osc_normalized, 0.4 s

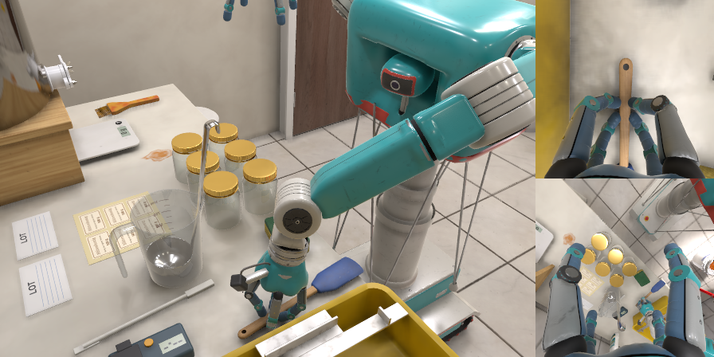R 437 -92 397, 0 0 -100, 0 100 0, 126, tips 0 -73 123, 72 0 123, 0 72 123, -72 0 123. L 630 277 15, 22 3 -98, 78 -61 15, 18, tips 0 15 121, 16 0 121, 0 -16 121, -17 0 122. Camera 861 669 633, -40 -70 -59, -87 50 -1

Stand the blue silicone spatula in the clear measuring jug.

[0.000, 0.000, 0.000, 0.000, 0.000, 0.000, -1.00, 0.000, 0.000, 0.000, 0.000, 0.000, 0.000, 0.000, 0.000, 0.000, 0.000, 0.000, 0.000, 0.000, -0.005, 0.310, 0.000, 0.000, 0.000, 0.95, 0.000, 0.000, 0.000, 0.000, 0.000, 0.000, 0.000, 0.000, 0.000, 0.000, 0.000, 0.000]
